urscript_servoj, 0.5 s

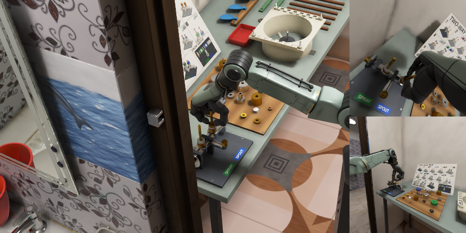R joints -77 6 106 -5 -84 10, 187 489 91, -6 -13 -99, 40 91 -15, 7, tips 22 36 129, 24 72 130, 8 52 81, -13 50 72. Torso joints 789. Camera -1084 283 1347, 71 18 -68, 15 -98 -10
servoj([-1.3523, 0.1025, 1.8483, -0.0948, -1.4594, 0.1806])
rq_move(239)
set_thumb([0.022, 0.036, 0.129])
set_index([0.024, 0.072, 0.130])
set_middle([0.008, 0.052, 0.081])
set_ring([-0.013, 0.050, 0.072])
set_torso([0.789])

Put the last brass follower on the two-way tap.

rq_move(219)
set_thumb([0.023, 0.032, 0.129])
set_index([0.023, 0.081, 0.130])
set_middle([0.008, 0.052, 0.089])
set_ring([-0.013, 0.048, 0.079])
